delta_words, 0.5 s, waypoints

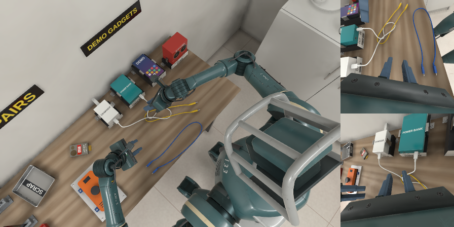R -124 939 377, -66 75 -2, 35 33 88, 27. L -170 960 203, 38 76 52, 49 31 -81, 27. Base. Camera 1053, -3 94 34, 100 3 0

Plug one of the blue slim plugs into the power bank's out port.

R right 22 up 29 near 60 tipnear 18 ccw 20 tipleft 7 L right 28 down 43 near 79 tipnear 16 ccw 13 tipright 10 B500500500
